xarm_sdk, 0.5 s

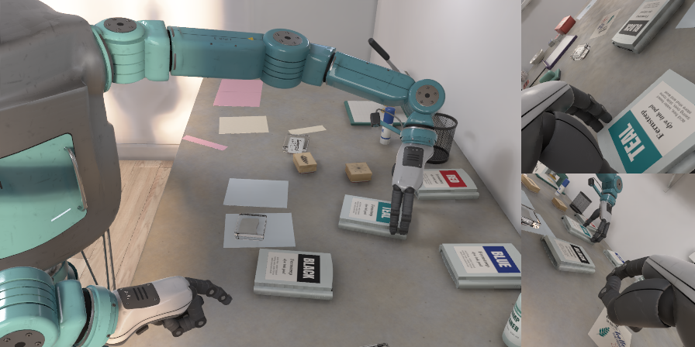R 524 61 79, 9 33 -94, 25 91 34, 0, tips 33 78 95, 29 110 121, 5 40 64. L 540 539 28, 2 -2 -100, -50 86 -2, 81, tips 15 5 125, 21 -93 126, 4 -90 126. Camera 869 -140 575, -61 58 -54, 69 72 0
right.set_servo_cartesian([524.2, 60.6, 79.3, 159.9, 0.0, 164.8])
right.set_gripper_position(0)
right.move_thumb(32.8, 78.1, 94.8)
right.move_index(28.7, 109.8, 121.4)
right.move_middle(5.0, 40.4, 64.2)
left.set_servo_cartesian([540.0, 539.2, 28.1, -178.8, 0.3, -149.7])
left.set_gripper_position(717)
left.move_thumb(15.3, 4.7, 125.0)
left.move_index(20.7, -92.6, 126.0)
left.move_middle(3.6, -89.9, 126.0)

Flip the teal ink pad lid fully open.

right.set_servo_cartesian([524.1, 60.7, 79.5, 160.0, 0.0, 164.8])
right.move_thumb(33.0, 78.0, 95.0)
right.move_index(28.7, 109.2, 121.8)
right.move_middle(5.0, 40.4, 64.1)
left.set_servo_cartesian([538.2, 540.1, 27.4, -181.5, 19.7, -149.8])
left.set_gripper_position(577)
left.move_thumb(15.1, -1.4, 126.1)
left.move_index(20.8, -92.4, 126.0)
left.move_middle(3.7, -81.6, 125.7)
